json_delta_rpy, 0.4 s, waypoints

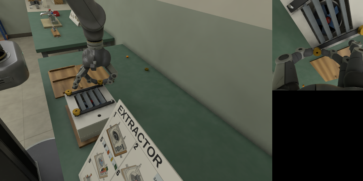R 407 -151 100, 0 1 -100, -82 58 0, 22, tips 0 -25 158, 30 105 171, 0 20 160, -30 106 171. Base. Camera 195 -686 511, 49 61 -63, 80 -59 5

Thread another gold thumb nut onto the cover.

{"arm": {"position": {"x": 0.2, "y": 0.5, "z": -4.0}, "rotation": {"roll": 0.0, "pitch": 0.0, "yaw": -10.2}, "grip": 0.05, "thumb": {"thumb_x": 0.0, "thumb_y": 2.5, "thumb_z": -1.0}, "index": {"index_x": 0.0, "index_y": -0.2, "index_z": 0.1}, "middle": {"middle_x": 0.0, "middle_y": -4.5, "middle_z": -2.0}, "ring": {"ring_x": 0.0, "ring_y": 0.7, "ring_z": -0.6}}}
